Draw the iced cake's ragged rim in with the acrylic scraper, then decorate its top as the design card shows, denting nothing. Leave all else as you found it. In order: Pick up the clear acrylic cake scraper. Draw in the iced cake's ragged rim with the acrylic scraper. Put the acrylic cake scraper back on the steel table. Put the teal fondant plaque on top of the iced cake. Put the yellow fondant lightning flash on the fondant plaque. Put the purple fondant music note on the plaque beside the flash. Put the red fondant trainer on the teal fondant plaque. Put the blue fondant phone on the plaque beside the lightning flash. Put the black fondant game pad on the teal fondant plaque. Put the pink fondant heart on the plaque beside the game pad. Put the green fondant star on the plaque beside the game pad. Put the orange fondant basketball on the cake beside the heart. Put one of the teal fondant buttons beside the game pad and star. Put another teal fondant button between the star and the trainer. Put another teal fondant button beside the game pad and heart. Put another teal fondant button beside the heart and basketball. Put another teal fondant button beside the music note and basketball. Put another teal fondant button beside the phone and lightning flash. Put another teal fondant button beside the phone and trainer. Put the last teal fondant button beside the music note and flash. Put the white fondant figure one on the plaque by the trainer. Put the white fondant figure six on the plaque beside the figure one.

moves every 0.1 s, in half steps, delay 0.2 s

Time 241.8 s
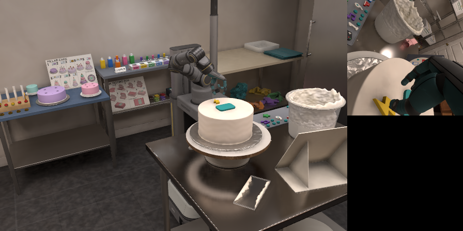C525 R554646630499598481600500494019t512518604i512561606m505536562e502631705

R613516598500480500500
R610542593500480500500
R604564585502480500500
R599586576502480500500
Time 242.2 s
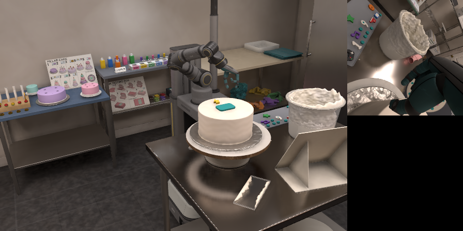C525 R573646647500598480600501505019t512518604i512561606m505536562e501628709

R593596571502480498500
R591604568502478498500e511516473
R589604568500478498500e518516466
R588606566500480498500
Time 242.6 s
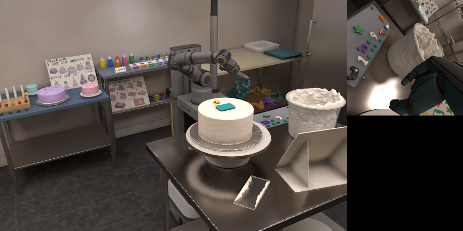C525 R590661660502598481599501516019t512518604i512561606m505536562e502628708

R591606568500480498500
R591606568502480500500
R591604568500480500500
R586600565500480500500
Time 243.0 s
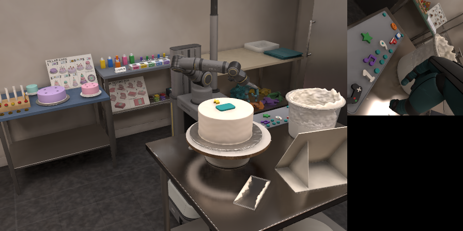C525 R606680672505598481596500529019t512518604i512561606m505536562e506630702

R581596561500482498500
R574586555500484498500
R564574547500486498500
R550558537500488498500
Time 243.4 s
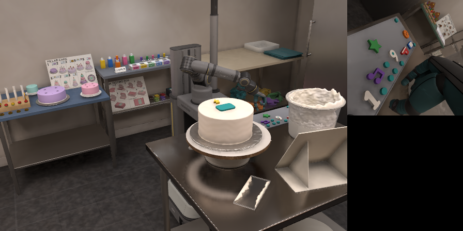C525 R621697684507598483592501540019t512518604i512561606m505536562e519630694

R538544527500490498500
R522526516
hold
R500502502
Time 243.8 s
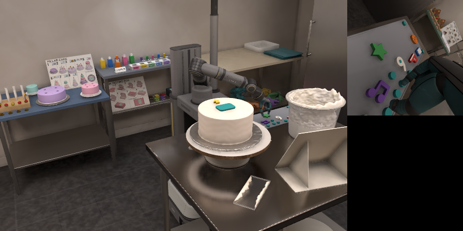C525 R630707690509598483589500546019t512518604i512561606m505536562e531632689

R500500500
hold
R500502498t500497500i500502500
R500520498t500492500i500508500
R498538498t500492500i500508500
